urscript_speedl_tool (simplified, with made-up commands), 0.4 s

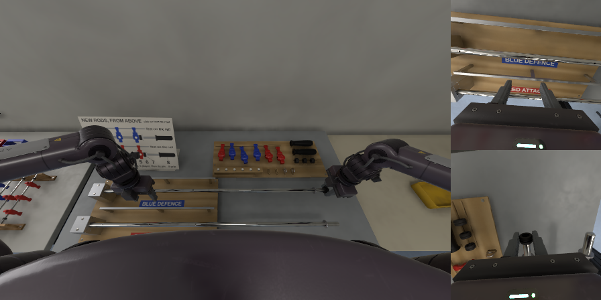R 426 635 223, 0 100 0, 0 0 -100, 26. L -298 575 172, 0 99 -13, 100 0 0, 60. Base. Head 0 56. Camera 715, 0 83 56, 100 0 0

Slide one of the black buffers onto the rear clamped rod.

right: speedl(in_tool([-0.060, 0.000, -0.001, 0.00, 0.00, 0.00]), a=5)
right: rq_move(217)
left: speedl(in_tool([0.000, 0.000, 0.000, 0.00, 0.00, 0.00]), a=5)
left: rq_move(117)
set_base([0.000, 0.000, 0.000])
set_head([0.00, 0.00])
